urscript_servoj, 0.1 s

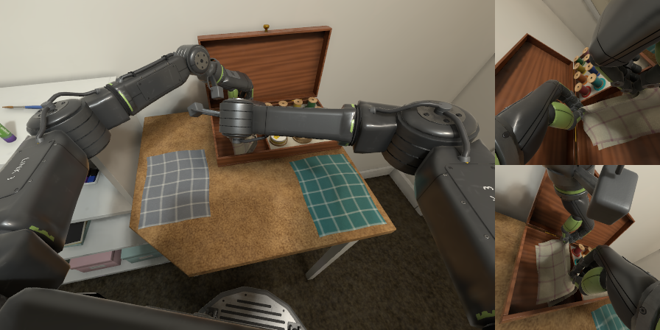R joints 87 2 -97 86 -144 88 -82, 556 73 90, 24 -3 -97, 96 -14 24, 0, tips 16 43 122, 22 51 126, 3 47 125, -13 47 121, -27 49 109. L joints 79 29 -76 62 93 -49 -34, 667 116 87, 19 -4 -98, -53 84 -14, 0, tips 19 -44 122, 20 -57 126, 6 -48 126, -13 -47 122, -28 -49 110. Torso joints 333. Base. Head 9 52. Camera 98 13 514, 61 9 -79, 15 -99 0
servoj([1.5217, 0.0341, -1.6903, 1.5090, -2.5067, 1.5286, -1.4381]) # right
rq_move(255) # right
set_thumb([0.016, 0.043, 0.122]) # right
set_index([0.022, 0.051, 0.126]) # right
set_middle([0.003, 0.047, 0.125]) # right
set_ring([-0.013, 0.047, 0.121]) # right
set_little([-0.027, 0.049, 0.109]) # right
servoj([1.3745, 0.4982, -1.3276, 1.0737, 1.6229, -0.8612, -0.5944]) # left
rq_move(255) # left
set_thumb([0.019, -0.044, 0.122]) # left
set_index([0.020, -0.057, 0.126]) # left
set_middle([0.006, -0.048, 0.126]) # left
set_ring([-0.013, -0.047, 0.122]) # left
set_little([-0.028, -0.049, 0.110]) # left
set_torso([0.333])
set_base([0.000, 0.000, 0.0000])
set_head([0.1513, 0.9015])

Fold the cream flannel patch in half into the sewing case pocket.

servoj([1.5454, 0.0062, -1.6714, 1.4972, -2.4815, 1.5460, -1.4532]) # right
set_thumb([0.019, 0.069, 0.109]) # right
set_index([0.019, 0.032, 0.116]) # right
set_middle([0.005, 0.037, 0.120]) # right
set_little([-0.027, 0.050, 0.109]) # right
servoj([1.3911, 0.5332, -1.3116, 1.1022, 1.6359, -0.8951, -0.5989]) # left
set_thumb([0.018, -0.064, 0.112]) # left
set_index([0.020, -0.040, 0.119]) # left
set_middle([0.005, -0.039, 0.121]) # left
set_ring([-0.013, -0.048, 0.122]) # left
set_little([-0.027, -0.050, 0.109]) # left
set_base([0.000, 0.000, -0.0005])
